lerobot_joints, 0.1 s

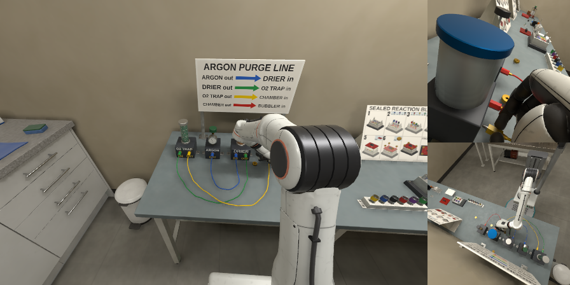R joints -7 21 103 -73 75 112, 656 -96 889, 24 -11 -96, -7 -99 10, 0, tips 25 50 155, 26 77 158, 9 64 89, -14 61 79, -32 60 72. Torso joints 412. Base. Camera 28 161 1491, 79 4 -62, 6 -100 0
{"j1.pos": -7.2, "j2.pos": 21.0, "j3.pos": 102.9, "j4.pos": -72.7, "j5.pos": 74.7, "j6.pos": 111.8, "grip.pos": 0, "thumb_x.pos": 24.8, "thumb_y.pos": 50.4, "thumb_z.pos": 155.2, "index_x.pos": 26.0, "index_y.pos": 76.9, "index_z.pos": 157.7, "middle_x.pos": 9.3, "middle_y.pos": 63.7, "middle_z.pos": 88.8, "ring_x.pos": -14.3, "ring_y.pos": 61.4, "ring_z.pos": 79.4, "little_x.pos": -31.5, "little_y.pos": 59.9, "little_z.pos": 71.9, "t1.pos": 412.1, "forward.pos": 0.0, "left.pos": 0.0, "turn_left.pos": 0.0}

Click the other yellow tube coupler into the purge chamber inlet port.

{"j1.pos": -7.2, "j2.pos": 21.6, "j3.pos": 101.8, "j4.pos": -72.7, "j5.pos": 74.8, "j6.pos": 111.5, "grip.pos": 0, "thumb_x.pos": 26.8, "thumb_y.pos": 61.4, "thumb_z.pos": 150.2, "index_x.pos": 28.0, "index_y.pos": 66.9, "index_z.pos": 152.7, "middle_x.pos": 9.3, "middle_y.pos": 64.7, "middle_z.pos": 86.9, "ring_x.pos": -14.3, "ring_y.pos": 62.4, "ring_z.pos": 77.4, "little_x.pos": -31.5, "little_y.pos": 59.9, "little_z.pos": 70.9, "t1.pos": 412.1, "forward.pos": 0.1, "left.pos": 0.0, "turn_left.pos": 0.0}
